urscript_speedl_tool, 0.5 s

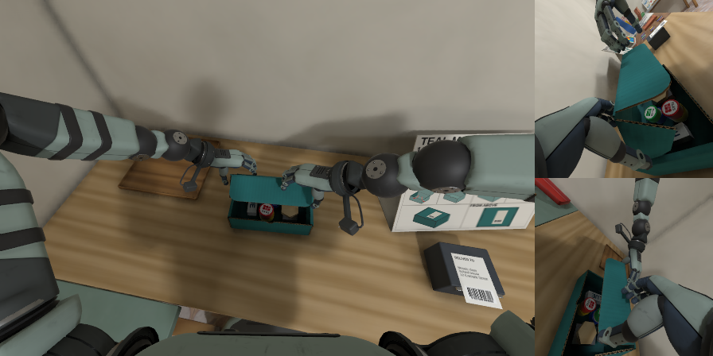R 74 430 264, -14 99 10, -82 -17 55, 66, tips 13 0 105, 18 79 105, 3 79 105, -10 79 102. L -78 500 368, 19 98 6, -94 20 -28, 72, tips 12 4 105, 17 -81 105, 3 -80 105, -10 -75 102. Base. Head 1 54. Camera 647, 0 81 59, 100 0 0

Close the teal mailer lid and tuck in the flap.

speedl(in_tool([0.140, 0.055, 0.079, 0.05, 0.02, -0.06]), a=5) # right
rq_move(45) # right
set_thumb([0.000, 0.000, 0.000]) # right
set_index([0.000, 0.000, 0.000]) # right
set_middle([0.000, 0.000, 0.000]) # right
set_ring([0.000, 0.000, 0.000]) # right
speedl(in_tool([-0.018, -0.004, 0.020, -0.04, 0.04, 0.17]), a=5) # left
rq_move(31) # left
set_thumb([0.000, 0.000, 0.000]) # left
set_index([0.000, 0.000, 0.000]) # left
set_middle([0.000, 0.000, 0.000]) # left
set_ring([0.000, -0.008, 0.000]) # left
set_base([0.000, 0.000, 0.000])
set_head([0.00, 0.00])
